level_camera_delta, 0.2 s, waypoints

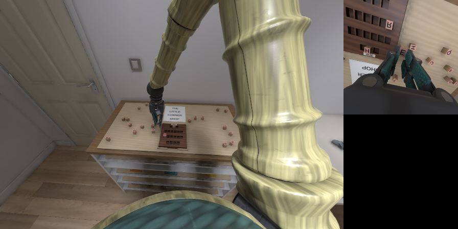R -87 517 527, -1 100 -1, -100 -1 9, 16. Head -22 41. Camera 621, 0 66 75, 100 0 0

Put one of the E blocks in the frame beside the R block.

R535508495499497499484 E501500
